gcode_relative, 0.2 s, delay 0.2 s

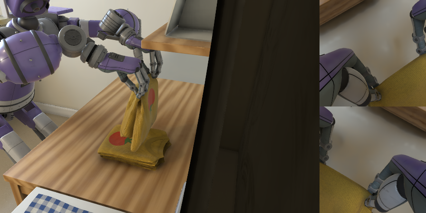R 632 -121 261, 31 22 -92, 90 25 36, 0, tips 16 39 125, 22 54 126, 7 53 126, -13 47 122. L 614 7 260, 36 -13 -92, -93 -1 -36, 1, tips 16 -37 125, 22 -54 127, 5 -54 128, -13 -47 121. Base. Camera 942 -735 592, -32 81 -49, 92 39 3

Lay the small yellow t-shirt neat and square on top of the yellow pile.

T1 G91 G1 X14.5 Y-1.6 Z-1.5 A0.6 B-1.5 C0.5 S0.0
T2 G91 G1 X13.8 Y-2.3 Z-2.4 A0.0 B-1.5 C0.2 S0.0
